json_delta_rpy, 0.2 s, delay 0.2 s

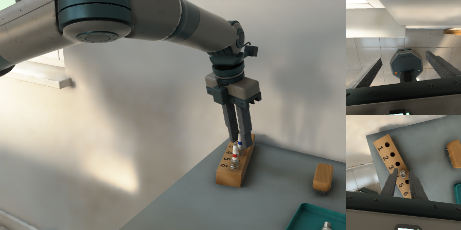R 358 -763 925, 22 -13 -97, -50 -87 0, 32. L 523 -23 1144, 0 0 -100, 0 -100 0, 128. Camera -475 -981 1328, 84 40 -37, 42 -91 -2

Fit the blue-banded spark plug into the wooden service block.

{"right": {"position": {"x": -3.7, "y": 2.6, "z": 28.6}}, "left": {"position": {"x": -0.6, "y": 1.4, "z": 0.2}}}
